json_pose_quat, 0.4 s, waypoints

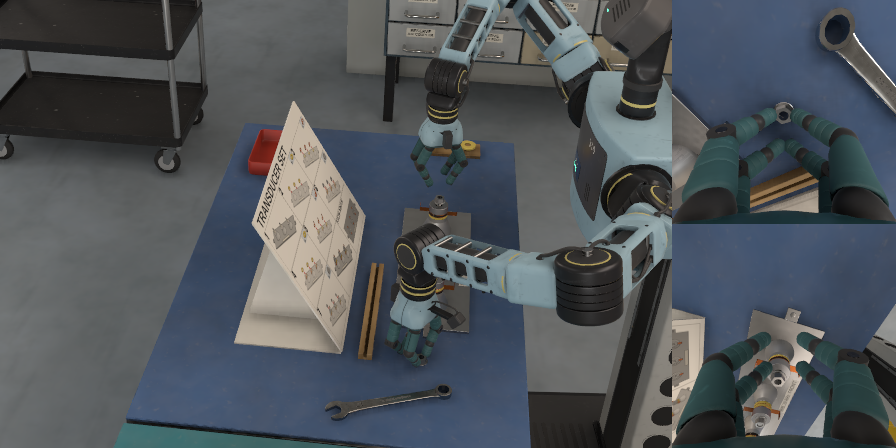R 372 -165 105, 0 -1 -100, -98 -22 0, 26, tips 19 -21 132, 19 21 131, -19 21 131, -19 -21 131. L 437 269 15, 0 0 -100, 61 79 0, 13, tips 18 14 131, 19 -15 131, -19 -6 128, -19 7 128. Base. Camera 565 1517 1164, 1 -82 -58, -100 -2 2
{"right": {"position": [0.372, -0.165, 0.105], "rotation": [0.003, 0.780, -0.626, 0.001], "gripper": 0.026, "thumb": [0.019, -0.021, 0.132], "index": [0.019, 0.021, 0.131], "middle": [-0.019, 0.021, 0.131], "ring": [-0.019, -0.021, 0.131]}, "left": {"position": [0.437, 0.269, 0.015], "rotation": [0.000, 0.322, 0.947, 0.002], "gripper": 0.013, "thumb": [0.018, 0.014, 0.131], "index": [0.019, -0.015, 0.131], "middle": [-0.019, -0.006, 0.128], "ring": [-0.019, 0.007, 0.128]}, "base": [0.000, 0.000, 0.000]}

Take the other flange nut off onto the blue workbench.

{"right": {"position": [0.383, -0.125, 0.105], "rotation": [0.003, 0.343, -0.939, 0.000], "gripper": 0.025}, "left": {"position": [0.438, 0.268, 0.015], "gripper": 0.000, "thumb": [0.018, 0.005, 0.128], "index": [0.019, -0.003, 0.126], "middle": [-0.019, -0.002, 0.127], "ring": [-0.019, 0.004, 0.127]}}
